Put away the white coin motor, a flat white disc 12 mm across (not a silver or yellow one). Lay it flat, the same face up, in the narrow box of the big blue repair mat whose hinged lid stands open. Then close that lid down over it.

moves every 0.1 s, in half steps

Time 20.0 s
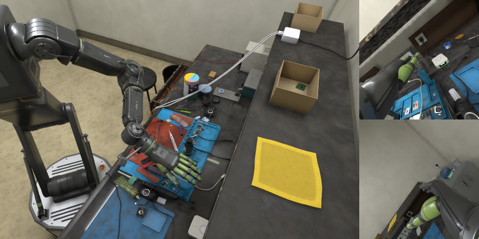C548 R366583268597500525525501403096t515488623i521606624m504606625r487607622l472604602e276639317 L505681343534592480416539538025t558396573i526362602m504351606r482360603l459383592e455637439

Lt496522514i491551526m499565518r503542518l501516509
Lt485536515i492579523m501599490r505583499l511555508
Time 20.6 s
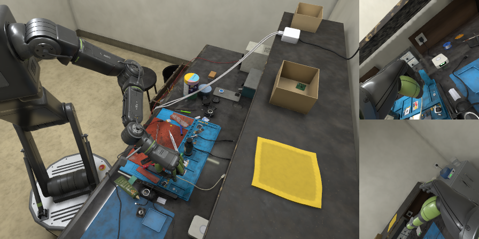C548 R366583268597500525525501403096t515488623i521606624m504606625r487607622l472604602e276639317 L505681343534592480416539538000t529451584i517452625m506456580r490460571l477461566e455637439

Lt493503498m500500494r500500495l501500494
L504494499t498502499r500500498
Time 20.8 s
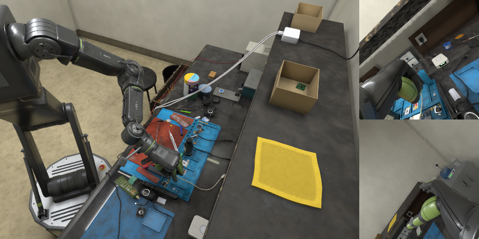C548 R366583268597500525525501403096t515488623i521606624m504606625r487607622l472604602e276639317 L505681343534592480416539538000t523454582i517451625m506457578r490460567l477462562e455637439

L517486492t498502499
L534478483t499501499
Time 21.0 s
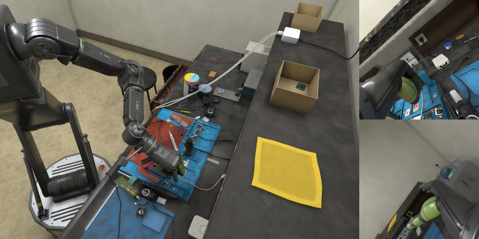C548 R366583268597500525525501403096t515488623i521606624m504606625r487607622l472604602e276639317 L506681343534592480416539538000t523456582i517452625m506456575r490460566l478461560e456637438

L553474476t499500499
L565478472
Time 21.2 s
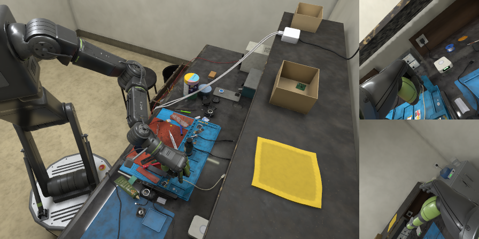C548 R366583268597500525525501403096t515488623i521606624m504606625r487607622l472604602e276639317 L511679340534592480416539538000t522456581i518453624m506456574r490460566l478461560e459636434

L571490469
L560508472e513500453
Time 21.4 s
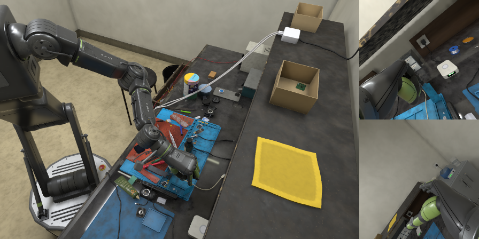C548 R366583268597500525525501403096t515488623i521606624m504606625r487607622l472604602e276639317 L519677337533592480416539538000t521456581i518453624m506456574r490460566l478461560e461635429

L534528483e500510466
L504536499e489518486
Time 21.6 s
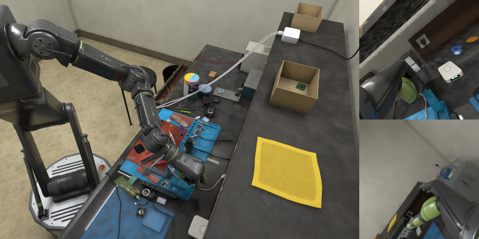C548 R367583267597500525525501403096t515488623i521606624m504606625r487607622l472604602e276639317 L526680334533592480416538538000t521456580i518453624m506456574r490460566l478461560e462636425

L476528513e483518508
L459516521e484512524
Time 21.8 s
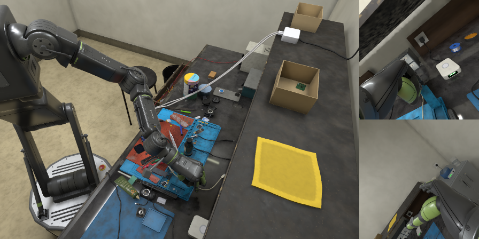C548 R366583267597500525525501403096t515488623i521606624m504606625r487607622l472604602e276639317 L525683334533592480416538538000t521456580i518453624m506456574r490460566l478461560e460638426

L450502524e486506531
L446500525e487506532
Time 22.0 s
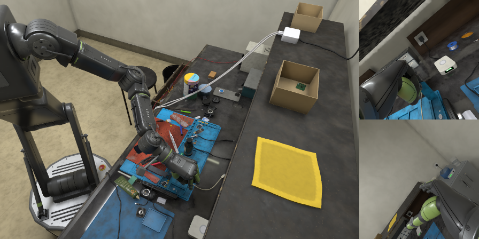C548 R366583268597500525525501403096t515488623i521606624m504606625r487607622l472604602e276639317 L519685337534592480416539538000t521456580i518453624m506456574r490460566l478461560e458638430

L443504525e484506532
L443514525e480510531
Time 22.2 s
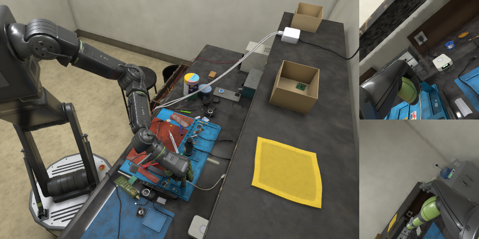C548 R366583268597500525525501403096t515488623i521606624m504606625r487607622l472604602e276639317 L514685339534592480416539538000t521456580i518453624m506456574r490460566l478461560e456639434

L449520525e477512525
L459526521
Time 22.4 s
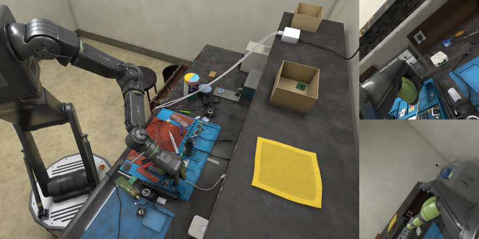C548 R366583268597500525525501403096t515488623i521606624m504606625r487607622l472604602e276639317 L508687342534592480416539538000t521456580i518453624m506456574r490460566l478461560e454640437

L467530515
L476530513
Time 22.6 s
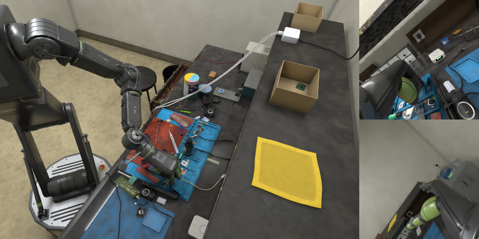C548 R366583268597500525525501403096t515488623i521606624m504606625r487607622l472604602e276639317 L504691344534592480416539538000t521456580i518453624m506456574r490460566l478461560e451642438

L483526508
L490520504
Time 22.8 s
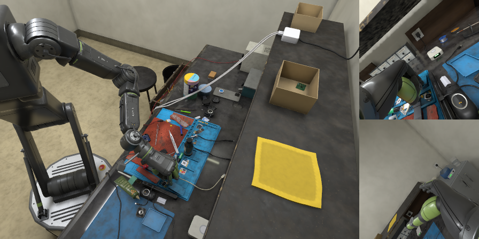C548 R366583268597500525525501403096t515488623i521606624m504606625r487607622l472604602e276639317 L502694345534592480416539538000t521456580i518453624m506456574r490460566l478461560e449644439

L494518503
L496514501
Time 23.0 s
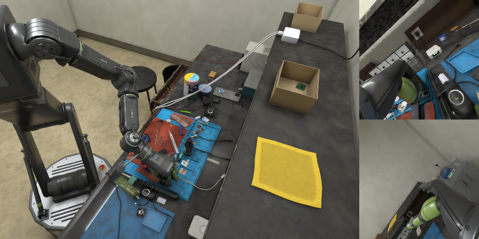C548 R366583268597500525525501403096t515488623i521606624m504606625r487607622l472604602e276639317 L501697345534592480416539538000t521456580i518453624m506456574r490460566l478461560e448645439

L494514503
L496516504
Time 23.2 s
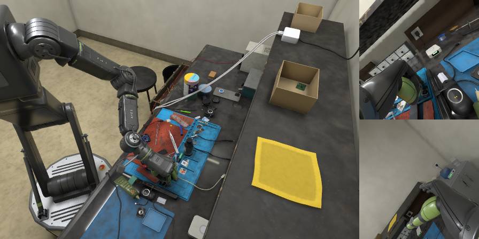C548 R366583268597500525525501403096t515488623i521606624m504606625r487607622l472604602e276639317 L501697345534592480416540538000t521456580i517453624m506456574r490460566l478461560e447645438

Li500499500
hold
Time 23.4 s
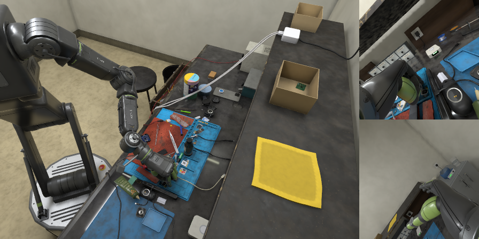C548 R366583268597500525525501403096t515488623i521606624m504606625r487607622l472604602e276639317 L501698345535592480416540538000t521456580i517452624m506456574r490460566l478461560e447646438

L499512501i499498501
Li499499500
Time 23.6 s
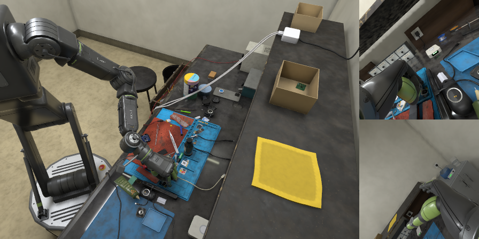C548 R366583268597500525525501403096t515488623i521606624m504606625r487607622l472604602e276639317 L501698345535592480416540538000t521456580i517453624m506456574r490460566l478461560e447646438

hold
L497500503i499497501
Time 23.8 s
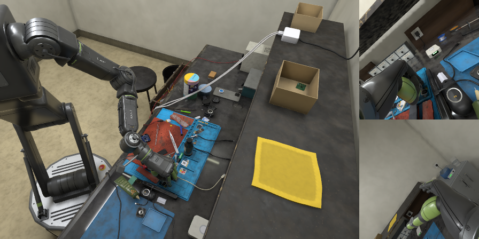C548 R366583268597500525525501403096t515488623i521606624m504606625r487607622l472604602e276639317 L501698345535592480416540538000t521456580i517453624m506456574r490460566l478461560e447646438

L497484503i499498501e511488506
L493458504i499497501e518478510
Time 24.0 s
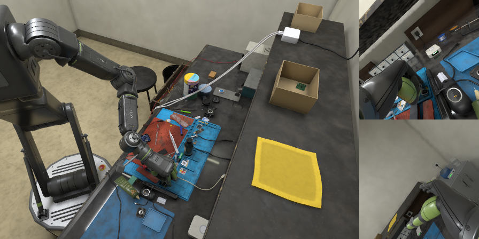C548 R366583267597500525525501403096t515488623i521606624m504606625r487607622l472604602e276639317 L501696345534592480416539538000t521456580i517451625m506456574r490460566l478461560e448645439

L487436507i500501500e520472517
L474424514e518470524
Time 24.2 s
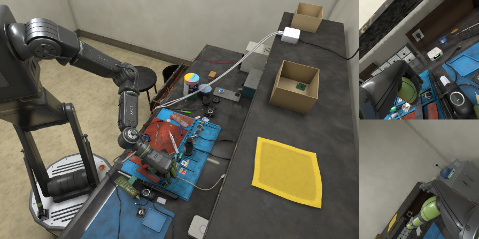C548 R367583267597500525525501403096t515488623i521606624m504606625r487607622l472604602e276639317 L500690346534592480416539538000t521456580i517450625m506456574r490460566l478461560e450642441

L460420519e514470528
L457426519e510474524
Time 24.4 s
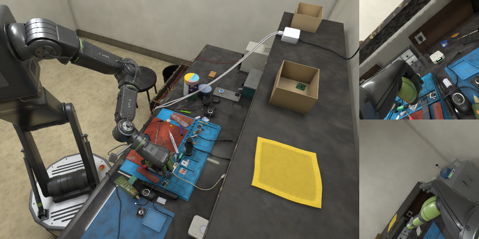C548 R366583268597500525525501403096t515488623i521606624m504606625r487607622l472604602e276639317 L495681348534592480416539538000t521456580i517452625m506456574r490460566l478461560e452638444

L463438517e507480518
L473454513e507484513
